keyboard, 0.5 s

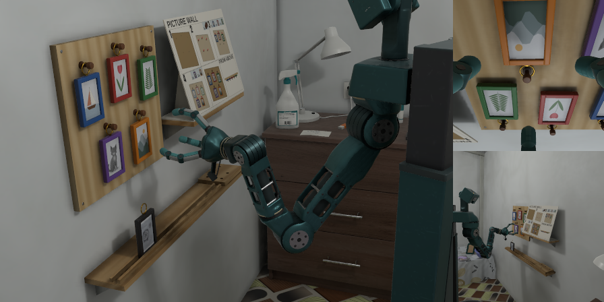R -155 408 1354, -91 -17 37, -25 -49 -84, 106, tips 0 -62 152, 53 30 153, -53 31 152. Base. Camera 1473, -1 32 95, 100 4 0

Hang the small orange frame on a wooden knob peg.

> d22 f15 s9
